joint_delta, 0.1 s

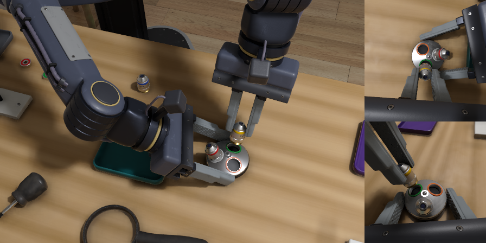R joints -1 81 12 28 24 56 96, 750 30 816, 26 78 -57, 95 -32 0, 69. L joints -15 72 -26 26 19 72 147, 731 64 863, 21 -27 -94, -60 -79 9, 20. Torso joints 421. Camera 1092 -118 1418, -58 14 -80, 31 95 -5

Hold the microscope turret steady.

R500499500500500500500487 L502512502497501489500489
